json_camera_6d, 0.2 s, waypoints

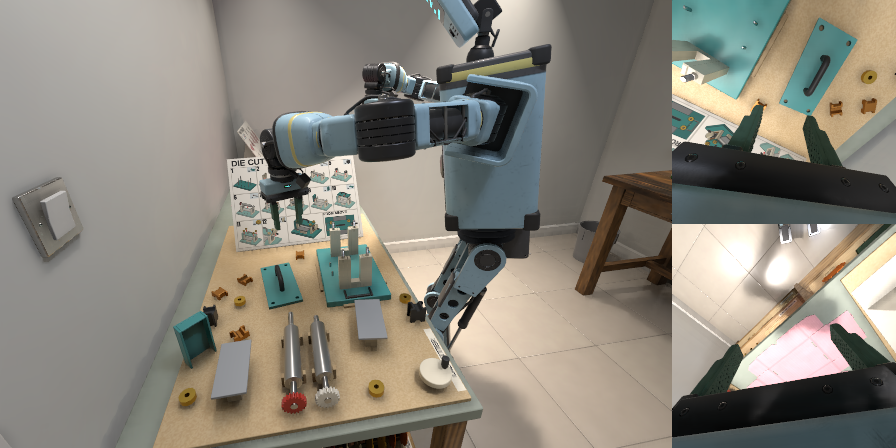R 152 -384 1279, 3 90 43, -36 41 -83, 110. L -126 -5 830, 4 90 43, -87 24 -43, 51. Base. Camera 1359, -3 -90 -43
{"right": {"position": [0.152, -0.384, 1.279], "rotation": [0.931, 0.133, -0.339, -0.363, 0.415, -0.834], "gripper": 0.110}, "left": {"position": [-0.126, -0.005, 0.830], "rotation": [0.496, 0.361, -0.790, -0.868, 0.244, -0.433], "gripper": 0.051}, "base": [0.000, 0.000, 0.000]}

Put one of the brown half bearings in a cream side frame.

{"right": {"position": [0.152, -0.384, 1.279], "rotation": [0.931, 0.133, -0.339, -0.363, 0.415, -0.835], "gripper": 0.110}, "left": {"position": [-0.181, 0.012, 0.816], "rotation": [0.598, 0.327, -0.732, -0.801, 0.284, -0.528], "gripper": 0.051}, "base": [0.000, 0.000, 0.000]}
